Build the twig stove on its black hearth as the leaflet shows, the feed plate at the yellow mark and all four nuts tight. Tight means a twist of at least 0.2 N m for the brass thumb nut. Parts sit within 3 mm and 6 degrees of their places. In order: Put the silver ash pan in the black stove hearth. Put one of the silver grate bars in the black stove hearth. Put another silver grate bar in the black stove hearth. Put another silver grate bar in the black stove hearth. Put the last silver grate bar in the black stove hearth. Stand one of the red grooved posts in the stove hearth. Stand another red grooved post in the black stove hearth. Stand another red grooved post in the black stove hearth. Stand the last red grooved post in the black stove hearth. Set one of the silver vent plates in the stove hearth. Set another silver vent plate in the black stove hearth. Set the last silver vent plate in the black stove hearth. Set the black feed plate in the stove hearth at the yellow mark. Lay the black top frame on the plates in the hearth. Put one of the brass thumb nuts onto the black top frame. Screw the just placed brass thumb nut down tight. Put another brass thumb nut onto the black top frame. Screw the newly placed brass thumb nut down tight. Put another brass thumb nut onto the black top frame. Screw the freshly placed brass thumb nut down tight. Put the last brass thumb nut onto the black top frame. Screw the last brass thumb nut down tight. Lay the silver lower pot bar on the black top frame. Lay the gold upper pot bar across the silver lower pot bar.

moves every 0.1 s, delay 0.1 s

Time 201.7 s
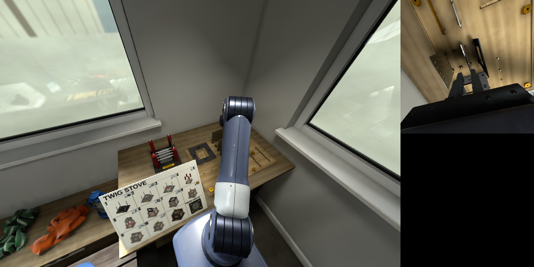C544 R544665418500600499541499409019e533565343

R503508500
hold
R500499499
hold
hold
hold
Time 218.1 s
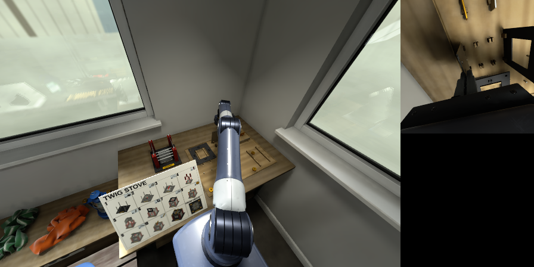C544 R535680438491599495544500410002e532598359

hold
R500491499
R499480498
R497464498
R491454496
R477455493
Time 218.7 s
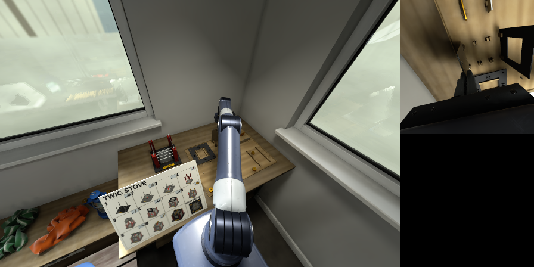C544 R534669437491599495544500410002e531591357

R463464489
R454475487
R452482486
R449483486
R450483486500501500500
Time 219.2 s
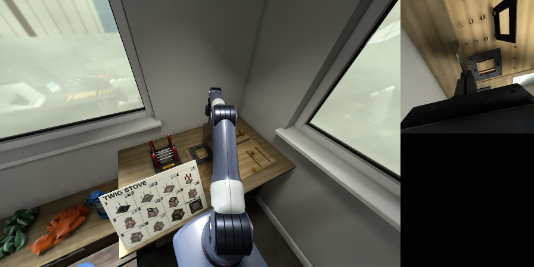C544 R512654432491600495544500410002e519576351

R449484486
R449484486
R450484485
R450483485
R451484486
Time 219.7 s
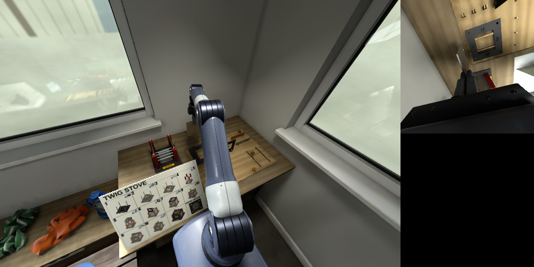C544 R484646425492600496543500410002e506569345

R449484486
R450484486
R450484486
R450484486
R451484486500501500500
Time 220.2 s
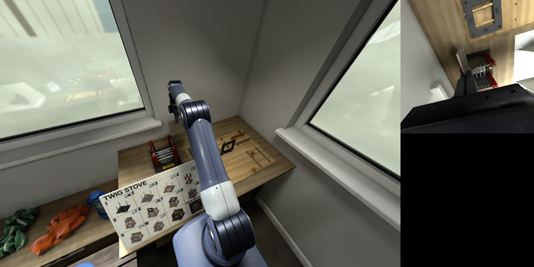C544 R456638417492600496543500410002e492570341

R452486487
R452490488
R459506492500500501500
R470522496
R484526500
